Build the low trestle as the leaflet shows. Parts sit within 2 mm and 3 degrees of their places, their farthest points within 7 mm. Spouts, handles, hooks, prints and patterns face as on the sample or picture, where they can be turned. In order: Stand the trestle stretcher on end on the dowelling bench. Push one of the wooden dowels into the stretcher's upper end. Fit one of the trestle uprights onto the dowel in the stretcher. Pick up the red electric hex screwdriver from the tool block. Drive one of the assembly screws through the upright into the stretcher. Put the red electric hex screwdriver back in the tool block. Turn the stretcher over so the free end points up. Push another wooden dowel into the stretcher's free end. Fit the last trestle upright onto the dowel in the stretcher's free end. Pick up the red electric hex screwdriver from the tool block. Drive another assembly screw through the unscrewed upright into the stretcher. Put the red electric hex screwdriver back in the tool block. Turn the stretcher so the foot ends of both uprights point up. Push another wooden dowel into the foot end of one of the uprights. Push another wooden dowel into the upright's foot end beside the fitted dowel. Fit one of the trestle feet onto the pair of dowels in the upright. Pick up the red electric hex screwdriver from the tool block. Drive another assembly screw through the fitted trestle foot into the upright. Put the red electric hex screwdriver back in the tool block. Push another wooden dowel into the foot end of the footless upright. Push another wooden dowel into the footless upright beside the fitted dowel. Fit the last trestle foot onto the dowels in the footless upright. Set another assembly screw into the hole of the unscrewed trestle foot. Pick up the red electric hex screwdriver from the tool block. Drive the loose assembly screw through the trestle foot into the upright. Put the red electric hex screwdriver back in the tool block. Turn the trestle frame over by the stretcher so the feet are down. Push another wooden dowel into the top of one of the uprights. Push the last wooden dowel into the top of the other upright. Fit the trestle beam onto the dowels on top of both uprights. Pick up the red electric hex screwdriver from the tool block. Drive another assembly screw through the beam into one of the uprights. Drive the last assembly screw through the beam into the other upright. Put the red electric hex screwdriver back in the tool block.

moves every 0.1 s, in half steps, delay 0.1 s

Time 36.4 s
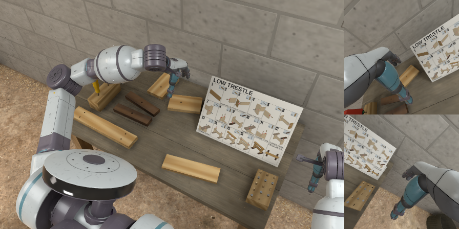C550 R610731374499600500552500585119t521486652i530630654m506630655e575724250 L491728483500600500449500414119t522514652i530370654m506370654e372715478

hold
R500496500 L500496500e506508501
R498484500e497480497 L500484500e514520501
R499470498e496462493 L499470498e522518503
R499456498e492444490 L499456498e523504499
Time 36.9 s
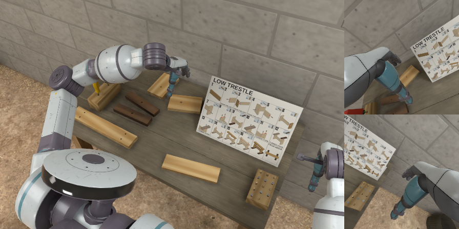C550 R610727374499600500552500585119t521486652i530630654m506630655e575719250 L491725482500600500449500414119t522514652i530370654m506370654e375718479

R499448498e490432491 L499448498e526498496
R500444500e490428491 L500446500502500500500e528494496
R502450500e492436492 L502452500e519486496
R502460500e492444492 L502460500e514480495
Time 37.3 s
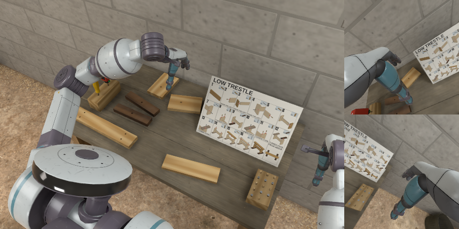C550 R609715374499600500552500585119t521486652i530630654m506630655e573704248 L491712482500600500449500414119t522514652i530370654m506370654e380716478

R500462502e494448492 L500462500500500500500e514482495
R500460500502500499500e493448494 L500460500e512482495
R500458500e494446492 L500458500e514478495
R500458500500500500500e493442496 L500458500e516478494
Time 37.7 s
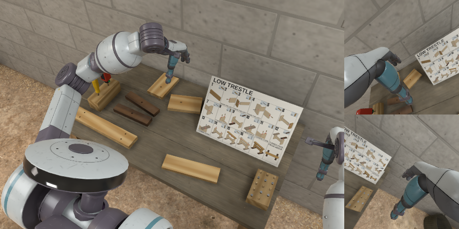C550 R609707374500600501552499585119t521486652i530630654m506630655e571692247 L491704482500600500449500414119t522514652i530370654m506370654e382712477

R500458500e494444499 L500460500e516480494
R500462502e495448497 L500462502e516482494
R501462502e495446497 L502462500e518484492
R502470500e495450495 L502470500e516490492
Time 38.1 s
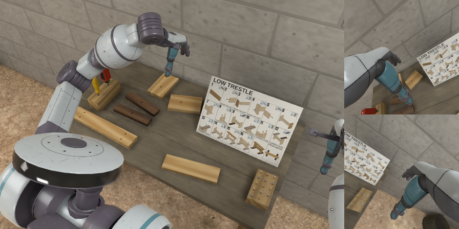C550 R610697374500600500552500585119t521486652i530630654m506630655e570679246 L491694482500600500448500414119t522514652i530370654m506370654e386708476

R500482500e497464497 L501484502e516502492
R500496502 L501498502500500502500e515516495
L502506500e511514498
R502500500 Le506504499
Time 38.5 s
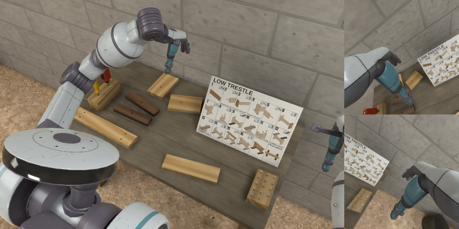C550 R610696374500600500552500585119t521486652i530630654m506630655e569675246 L491694483499600500448499414119t522514652i530370654m506370654e389710474

R500496498500500500500
hold
hold
B501496500
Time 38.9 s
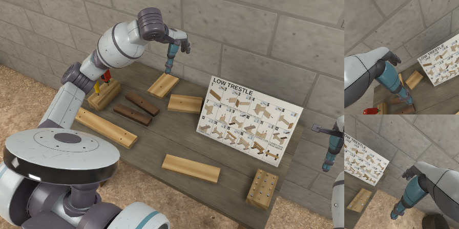C550 R609696374500600500552500585119t521486652i530630654m506630655e569675246 L491693482499600500448500414119t522514652i530370654m506370654e389710474

B503489500
B505481501
R509504498 B507475501
B508471501
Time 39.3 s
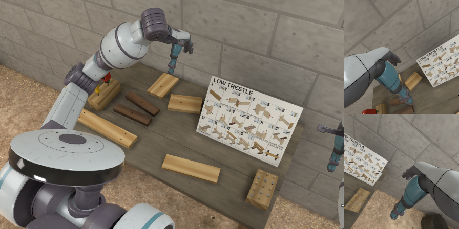C550 R616696373500600500552500585119t521486652i530630654m506630655e577674244 L497693481500600500449500414119t522514652i530370654m506370654e396710472

B508468501
B508467502
B509468502
B508471501
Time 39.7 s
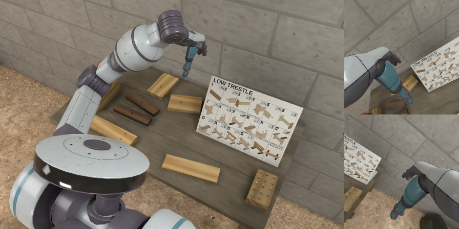C550 R630696369500600500552500586119t521486652i530630654m506630655e591674241 L511693477499600500449500414119t522514652i530370654m506370654e409710468

B507475501
B505480501
B503487501
B501494500
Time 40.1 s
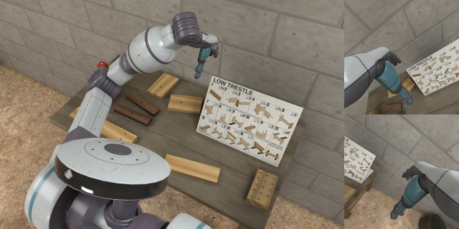C550 R640696367499600500551500586119t521486652i530630654m506630655e600674238 L521694474499600500449500414119t522514652i530370654m506370654e418709465

hold
hold
hold
hold
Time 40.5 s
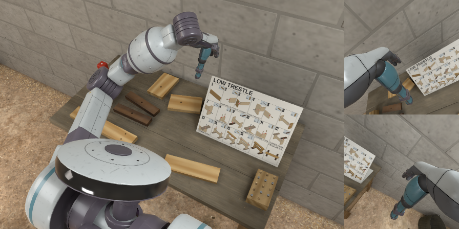C550 R639696367500600500551500586119t521486652i530630654m506630655e600674238 L520693474499600500449500414119t522514652i530370654m506370654e418709465

hold
hold
hold
hold
